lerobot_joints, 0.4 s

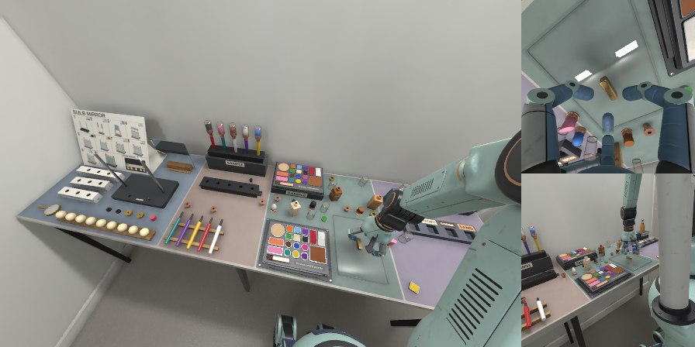R joints 17 25 126 6 23 -51, 357 -111 52, 0 1 -100, 87 49 0, 45, tips 0 -30 133, 26 15 132, -26 15 133. Torso joints 284. Base. Camera 49 224 713, 65 12 -75, 18 -98 0
{"j1.pos": 16.5, "j2.pos": 24.9, "j3.pos": 125.7, "j4.pos": 6.1, "j5.pos": 22.9, "j6.pos": -51.0, "grip.pos": 32, "thumb_x.pos": 0.0, "thumb_y.pos": -30.4, "thumb_z.pos": 132.6, "index_x.pos": 26.3, "index_y.pos": 15.3, "index_z.pos": 132.3, "middle_x.pos": -26.4, "middle_y.pos": 15.1, "middle_z.pos": 132.7, "t1.pos": 284.4, "forward.pos": 0.0, "left.pos": 0.0, "turn_left.pos": 0.0}

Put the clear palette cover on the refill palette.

{"j1.pos": 16.6, "j2.pos": 26.1, "j3.pos": 125.4, "j4.pos": 5.7, "j5.pos": 21.7, "j6.pos": -51.0, "grip.pos": 32, "thumb_x.pos": 0.0, "thumb_y.pos": -30.3, "thumb_z.pos": 132.6, "index_x.pos": 26.4, "index_y.pos": 15.4, "index_z.pos": 132.2, "middle_x.pos": -26.5, "middle_y.pos": 15.3, "middle_z.pos": 132.7, "t1.pos": 284.4, "forward.pos": 0.1, "left.pos": -0.2, "turn_left.pos": 0.0}
